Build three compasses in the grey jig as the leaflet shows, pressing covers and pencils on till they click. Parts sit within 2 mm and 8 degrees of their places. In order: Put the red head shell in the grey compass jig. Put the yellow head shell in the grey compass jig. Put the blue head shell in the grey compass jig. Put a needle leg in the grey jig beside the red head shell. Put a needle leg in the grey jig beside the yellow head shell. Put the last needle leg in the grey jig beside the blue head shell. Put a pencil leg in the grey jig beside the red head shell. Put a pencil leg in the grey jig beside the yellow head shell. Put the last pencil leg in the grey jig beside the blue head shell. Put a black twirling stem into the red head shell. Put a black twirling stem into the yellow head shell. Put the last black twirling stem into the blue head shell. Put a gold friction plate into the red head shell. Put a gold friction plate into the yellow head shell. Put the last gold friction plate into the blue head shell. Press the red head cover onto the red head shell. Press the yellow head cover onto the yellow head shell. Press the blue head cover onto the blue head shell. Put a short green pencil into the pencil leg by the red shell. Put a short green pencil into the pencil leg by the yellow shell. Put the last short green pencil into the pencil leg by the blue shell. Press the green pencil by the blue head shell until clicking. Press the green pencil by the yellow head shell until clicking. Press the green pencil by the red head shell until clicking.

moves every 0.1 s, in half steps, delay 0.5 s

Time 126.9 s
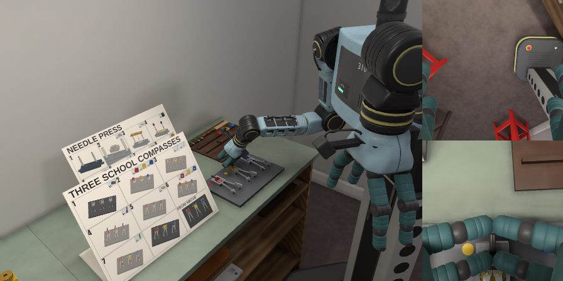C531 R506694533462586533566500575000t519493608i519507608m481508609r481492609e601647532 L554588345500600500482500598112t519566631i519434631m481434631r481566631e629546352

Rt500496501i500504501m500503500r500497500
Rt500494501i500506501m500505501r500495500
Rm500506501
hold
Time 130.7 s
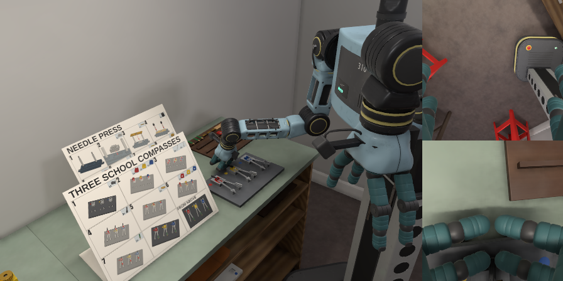C531 R503699537486591539568481570001t519491609i519509609m481509609r481491609e586648528 L554588345500600500482500598112t519566631i519434631m481434631r481566631e630546352

R500498500480494532500
R503496500479494535500
R503496500481496536500
R501494502483498537500
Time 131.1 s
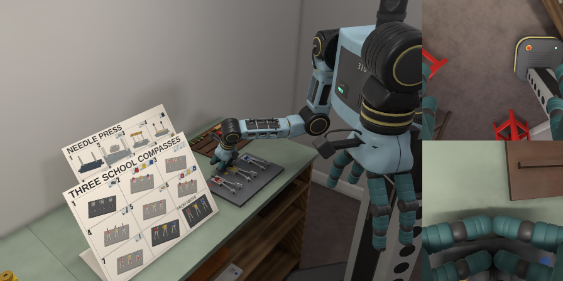C531 R502699537484591538569482571000t519493609i519507608m481508609r481491609e587648528 L554588345500600500482500598112t519566631i519434631m481434631r481566631e630546352

R501494502487500534500
R503496503492500525500e540492511
R503498503
R501498502498500507500t500499500i500501500m500500499r500500499
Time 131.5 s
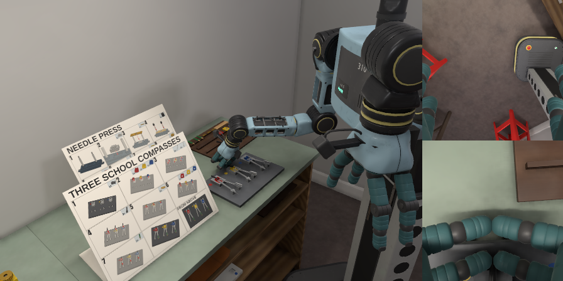C531 R502699536470591528568500574000t519492608i519507608m481508609r481491609e595648530 L555588345500600500482500598112t519566631i519434631m481434631r481566631e630546352

Rt500496501i500505501m500503500r500497500
Rt500494501i500507501m500505500r500495500
Rm500505500r500495500
hold
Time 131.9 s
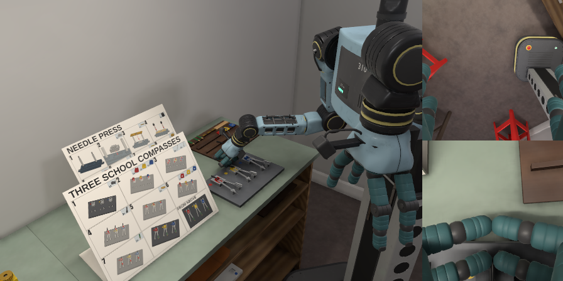C531 R502698536453586520565518573000t519492608i519507608m481508609r481491609e604647531 L555588345500600500482500598112t519566631i519434631m481434631r481566631e629546352

hold
hold
hold
R501496502
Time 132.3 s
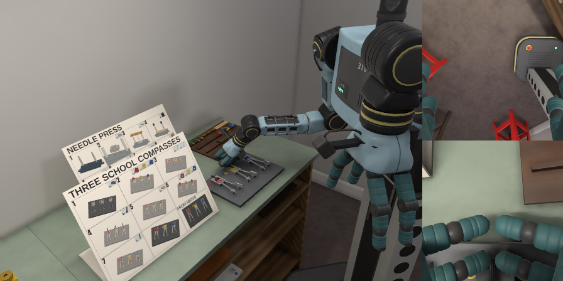C531 R502698536451585520565521573005t519489609i519511609m481511609r481489609e605647532 L554588345500600500482500598112t519566631i519434631m481434631r481566631e629546352

R501490502
R501482502
R501476502500498500500
R500478500502484499500
R499482498500468497500
R497488500501456494500
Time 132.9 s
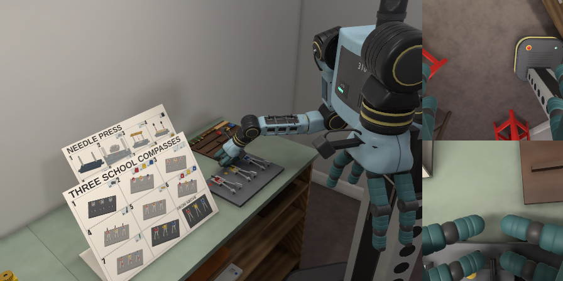C531 R502698536451585520565521573011t519486609i519514609m481514609r481486609e605647532 L554588345500600500482500598112t519566631i519434631m481434631r481566631e629546352

R496490501501450494500e493488570
R495492504501448494500
R495492507501446494500
R496492511499446496500
